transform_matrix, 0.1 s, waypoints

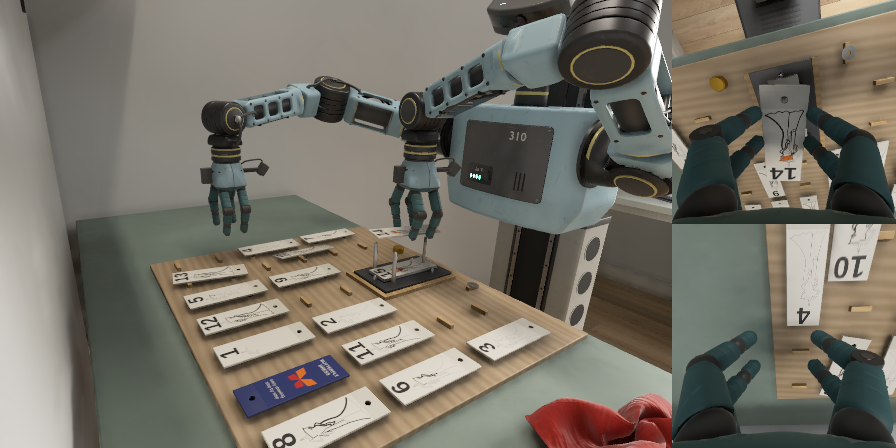R 581 -314 80, 0 0 -100, 0 100 0, 55, tips 19 -36 131, 19 36 131, -19 36 131, -19 -36 131. L 300 -43 108, 0 1 -100, 21 98 1, 44, tips 19 30 131, 19 -30 131, -19 -30 131, -19 30 131. Base. Camera 837 515 357, -51 -80 -31, -85 53 3
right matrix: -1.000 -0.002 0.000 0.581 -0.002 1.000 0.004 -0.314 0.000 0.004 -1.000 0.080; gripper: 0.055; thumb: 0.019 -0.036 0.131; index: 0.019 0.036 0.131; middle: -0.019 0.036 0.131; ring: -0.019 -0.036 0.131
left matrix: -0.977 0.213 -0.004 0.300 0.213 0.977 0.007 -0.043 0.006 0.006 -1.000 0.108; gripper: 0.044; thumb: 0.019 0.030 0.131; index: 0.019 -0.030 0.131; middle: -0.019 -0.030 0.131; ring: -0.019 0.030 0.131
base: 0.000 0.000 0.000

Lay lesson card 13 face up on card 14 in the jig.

right matrix: -0.993 0.118 0.005 0.626 0.118 0.993 0.004 -0.233 -0.004 0.004 -1.000 0.065
left matrix: -1.000 -0.008 0.004 0.303 -0.008 1.000 0.002 -0.037 -0.004 0.002 -1.000 0.106; gripper: 0.029; thumb: 0.019 0.026 0.130; index: 0.019 -0.022 0.129; middle: -0.019 -0.021 0.129; ring: -0.019 0.021 0.129
base: 0.000 0.001 0.000
